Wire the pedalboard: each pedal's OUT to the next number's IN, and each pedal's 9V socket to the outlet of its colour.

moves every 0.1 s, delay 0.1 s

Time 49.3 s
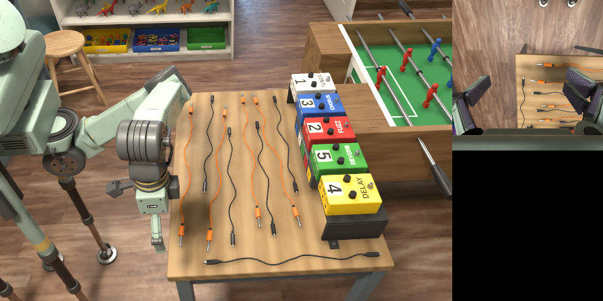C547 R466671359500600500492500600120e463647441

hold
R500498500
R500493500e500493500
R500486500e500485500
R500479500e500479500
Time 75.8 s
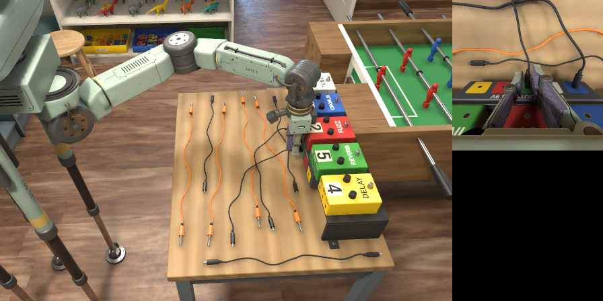C547 R550698440506600500495500600017e469648485

R494493502
R482480505e488487512
R477475516500495500519e481484519
R482481531499485500500e480490521
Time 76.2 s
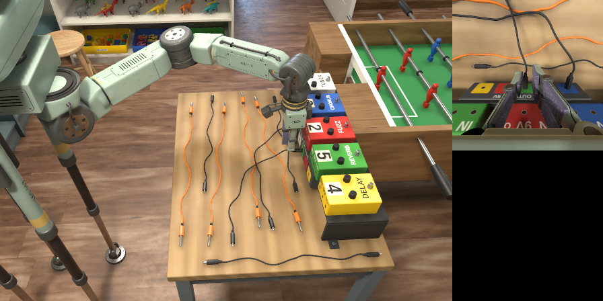C547 R544692443506600501492500600017e464644490

R490491543499476500500e479494521
R494498546499471501500e481497518
R497499546499470500500e483497515
R498500546499469500500
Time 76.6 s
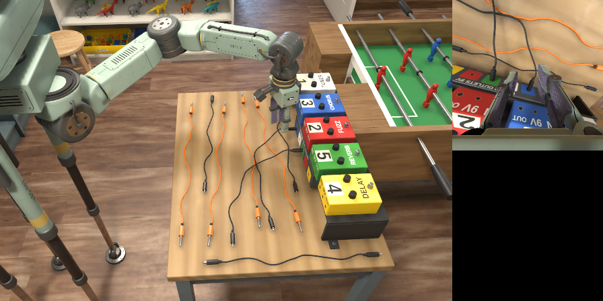C547 R540689462506600501454502589036e456642498

R497500547499469500500
R497500546499469499500
R498500545500470499500e487497509
R498500545500469499500e489495507
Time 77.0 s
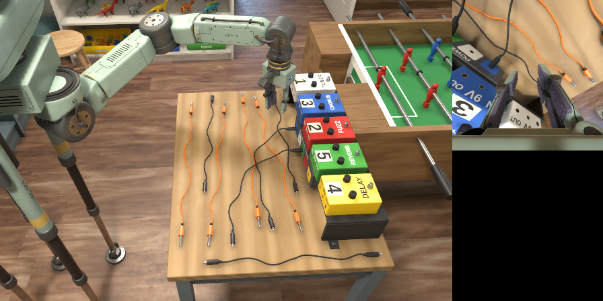C547 R539689485506600503415503553036e449642503

R497500546500469499500e490497507
R497502546500469499500e492500506
R501508543500470499500e497503503
R506517536500471499500e503508500
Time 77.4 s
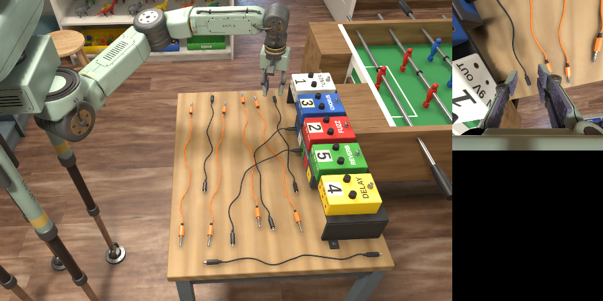C547 R539691502506600504401505515036e446642505

R509524525500478500500e507510497
R510525512501490500500e507513497
R508519502e507510497
R504508499
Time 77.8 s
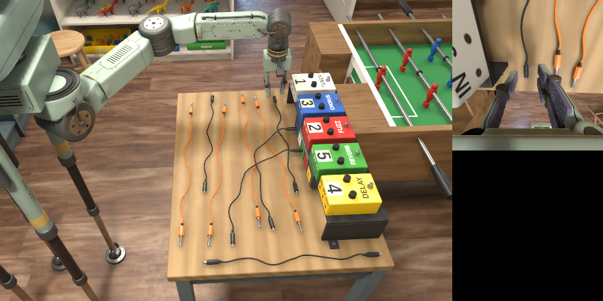C547 R542700509504600505400505495036e449647504

hold
R500500500500500499500
hold
R500500500500500500500
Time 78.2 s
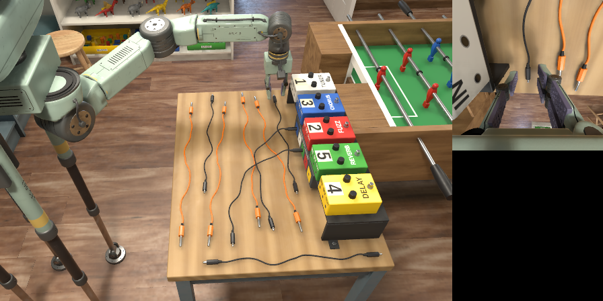C547 R543701509505600506400506495036e449647504

R500506499500500500489
R499517498
R499521499
R500515500
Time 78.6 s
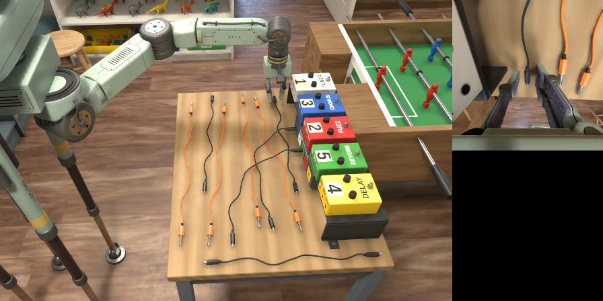C547 R542706508505600505400506495025e449650505

R500508500
hold
hold
R500500500500499500475
hold
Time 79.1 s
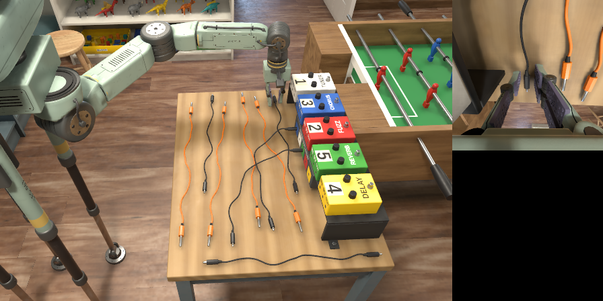C547 R542708508505600506400506494024e449651505

hold
hold
hold
hold
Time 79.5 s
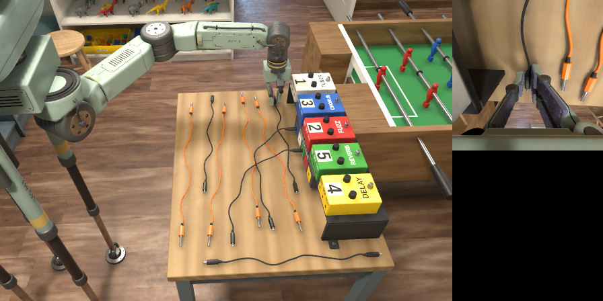C547 R542708508505600506400506494011e449651505

hold
hold
hold
hold
R493484500500503500500
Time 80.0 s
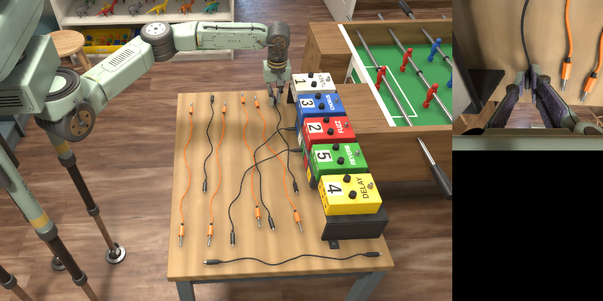C547 R542708508505600506400505495011e449651505

R485468498500508501500e486481506
R483460493500518501500e485479506
R487465486500527501500e490483503
R494476476500531502500e497489499
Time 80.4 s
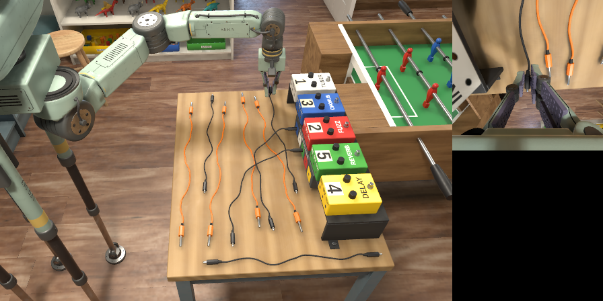C547 R536694505506600505402505519011e443643508

R498484466500532502500e504493496
R503493461500532501500e509496494
R506498461500532501500
R507500460500532501500
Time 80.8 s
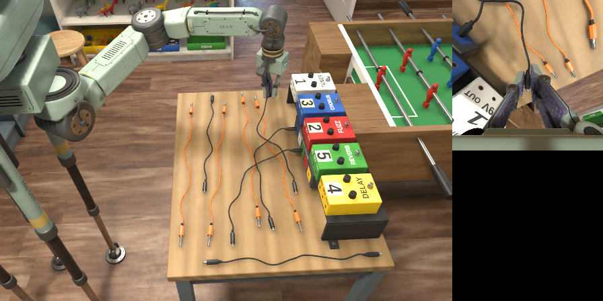C547 R537689487506600502426503567011e446641505

R507501459501532501500
R507500460501532501500
R507500460500532501500e515500488
R506501461500531500500e515499488
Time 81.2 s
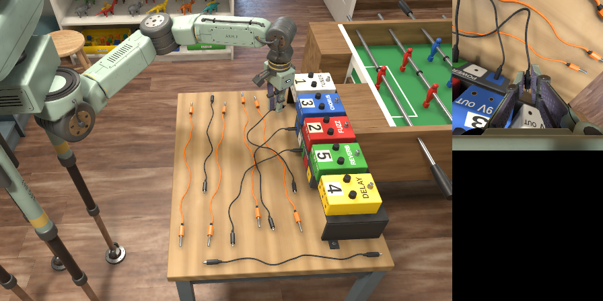C547 R540689470505600501466501594011e453643501

R507501459501531500500e516501486
R508506458501523500500e518504484
R510513459500513500500e519506483
R509520474500506500500
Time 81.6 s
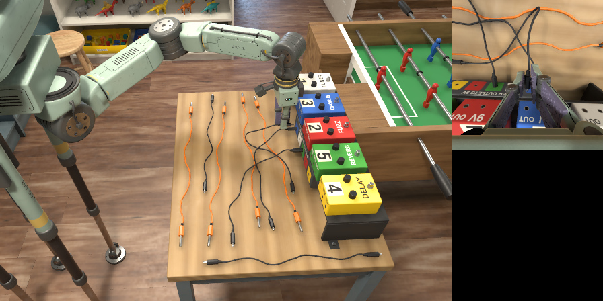C547 R544693452505600500494500600011e460644494

R507522489
R503515499
R501506500
hold
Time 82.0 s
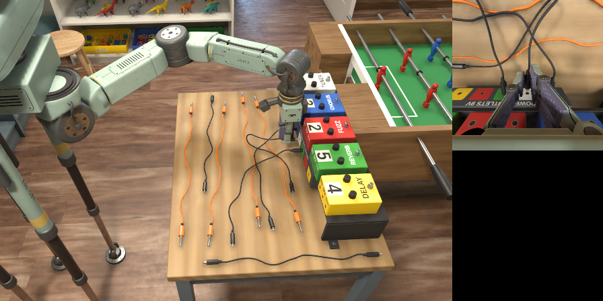C547 R545699451505600500495500600011e463647493

hold
R502500501
R505500501
R506500500
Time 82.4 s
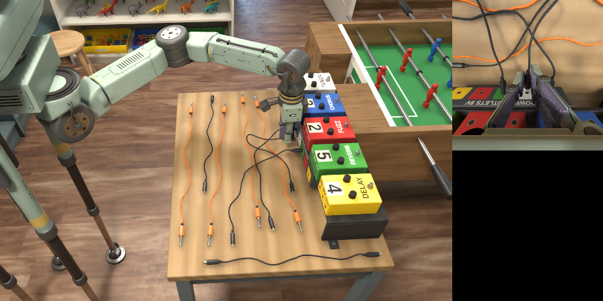C547 R547698452505600500495500600011e463648492

R507500500
R508501500500500499500
R509502501500500498500
R510503501500500497500
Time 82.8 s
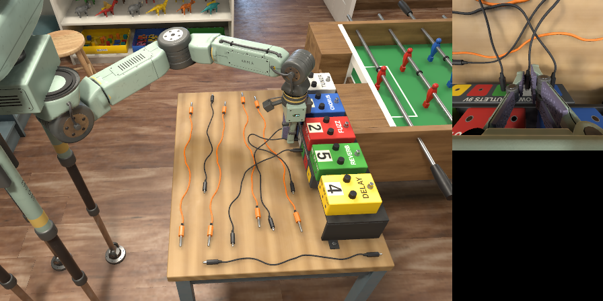C547 R548699452505600500495500600011e465648490

R511502501500499496500
hold
R507502501500500497500
hold
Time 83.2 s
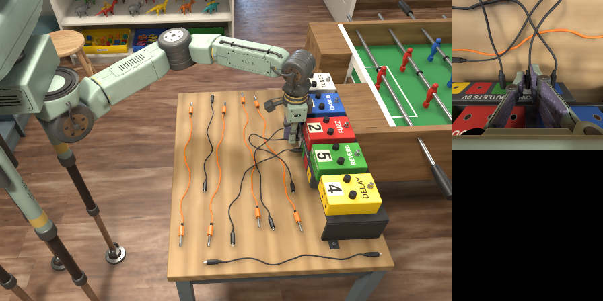C547 R549699452506600500495500600011e465648490

hold
R503501500500500499500
R500501500500500500500
R499501500
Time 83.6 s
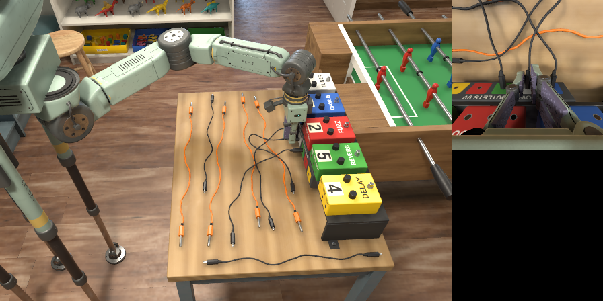C547 R549699452506600500495500600011e465648490

hold
hold
R499501500500500501510
R499501500500500501506
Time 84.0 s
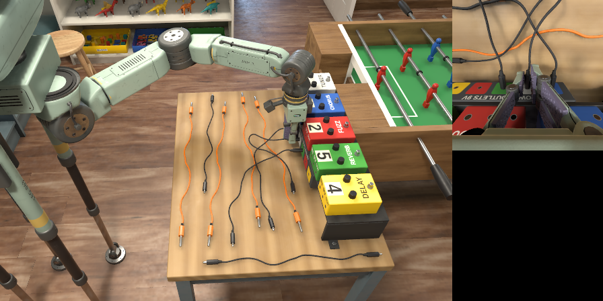C547 R549699452505600500495500600013e465648490

R500501500
hold
R494492502e495493504
R482478505e486485512
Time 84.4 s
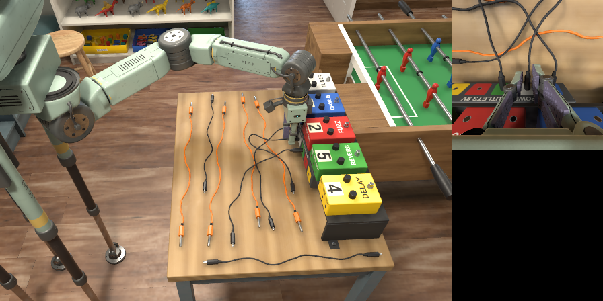C547 R547697452505600500495500600017e464647491

R475473513500494500519e479484518
R477480525500484500500e477490520
R483490533500476500500e477493519
R488497534499471500500e482495515
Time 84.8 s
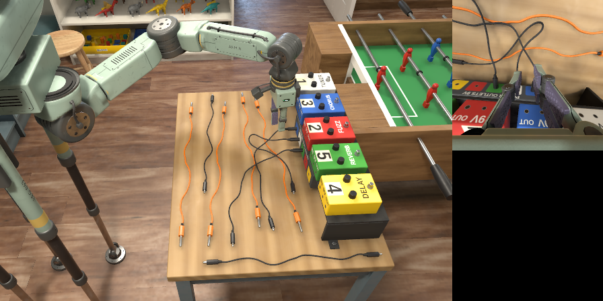C547 R539690461506600502474500597029e455642499

R491499534500468501500e483496512
R491500533500468501500e486497510
R491500533500468500500e486497510
R491500533500468500500e486496509
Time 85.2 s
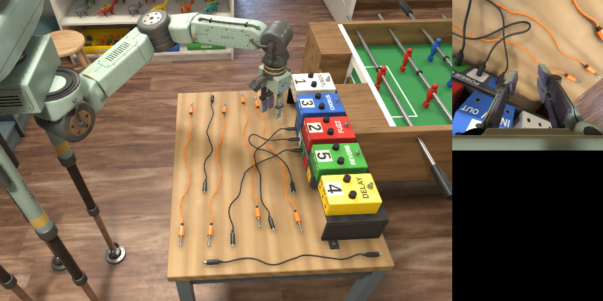C547 R534689477504600504428500570036e448641504

R491500533500468500500
R491500534500468500500
R491501533500468501500
R491503533500467501500e488497506
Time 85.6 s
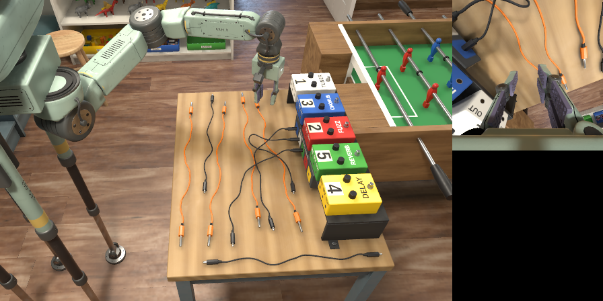C547 R530689490502600504406500534036e442640508

R492508530501468500500e491497505
R493514527501469500500e490504506
R495521519500476500500e495508505
R498526509500489500500
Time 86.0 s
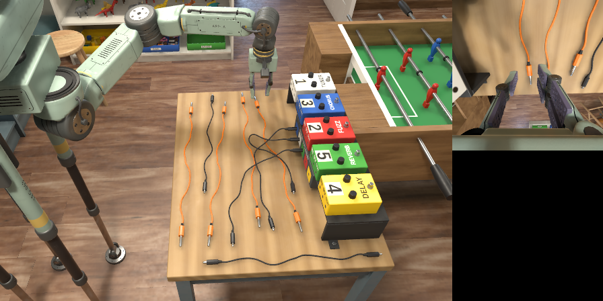C547 R528695501500600505400500491036e438641510

R499522502
R500510500
hold
hold
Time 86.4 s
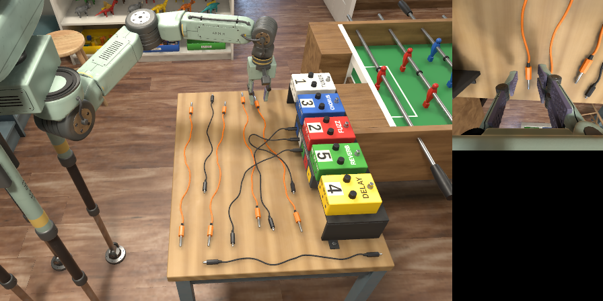C547 R527701502499600505401500488036e438644511

hold
R500506497500498500487
R499511496500495500500
R499513497
R500512499
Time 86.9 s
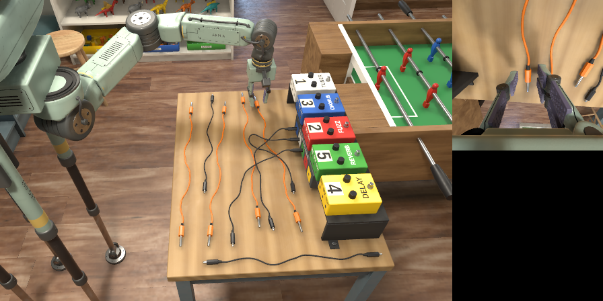C547 R527705501499600505401500484025e438646511

R500511500
R500509500
R500505500
hold
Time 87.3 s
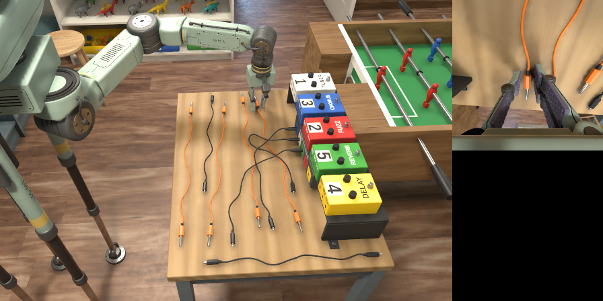C547 R527708501499600505401500484023e438648511

hold
R500500500500500500477
hold
hold
hold
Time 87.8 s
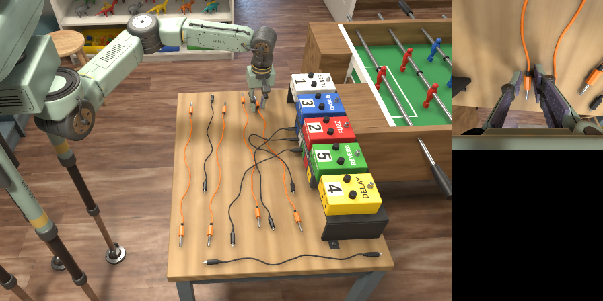C547 R527708501499600505401500484014e438648511

hold
hold
hold
hold
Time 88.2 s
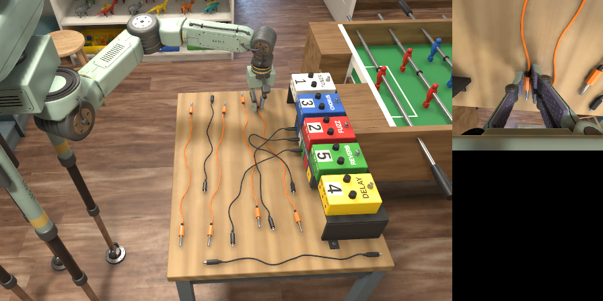C547 R527708501499600505401500484013e438648511

hold
hold
R500484500500502500500e500489498
R500470500500505500500e500483497
R500469500500515500500e498486498
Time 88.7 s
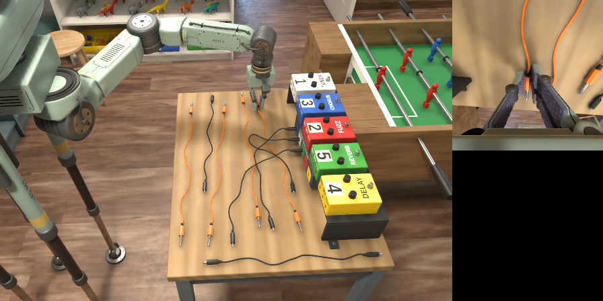C547 R527704501499600505401500486013e438644511

R500477500500525500500e499492499
R500480500500530500500e499492499
R500480500500530500500
R500481500500529500500
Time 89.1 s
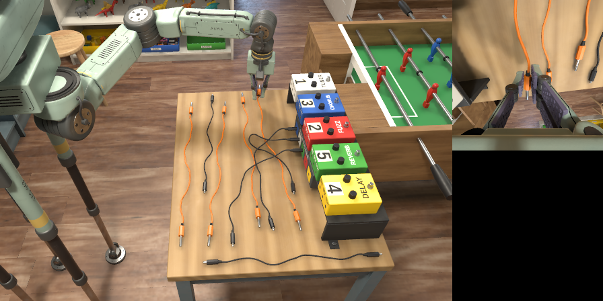C547 R527693501501600505403500523013e437641510

R500482500500530500500
R501481499500531500500
R501481498500530500500e501493498
R503481496500530500500e503490496
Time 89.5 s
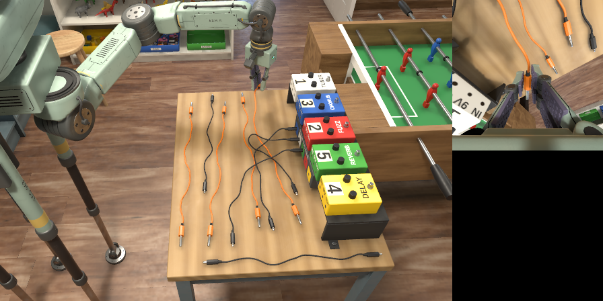C547 R527684500504600504426500567013e437639510

R504482493500530500500
R505485490500530500500
R506488488500530500500
R508492486500529500500
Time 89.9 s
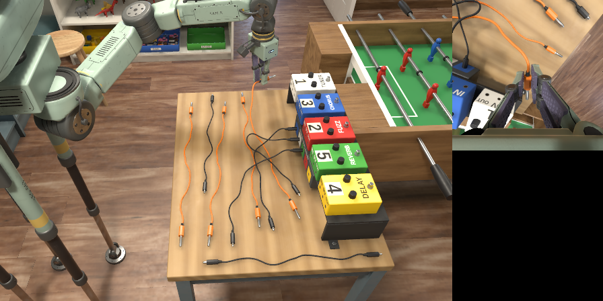C547 R529677496505600502463500593013e439638508

R510497483500528500500e511499493
R514504477500521500500
R516509474501513500500
R514516482
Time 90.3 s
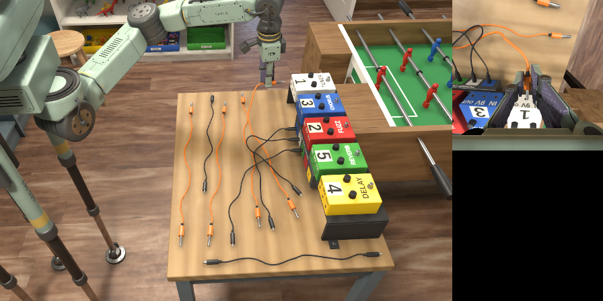C547 R534678489505600500492500600013e446639505

R509519493
R504514499
hold
hold
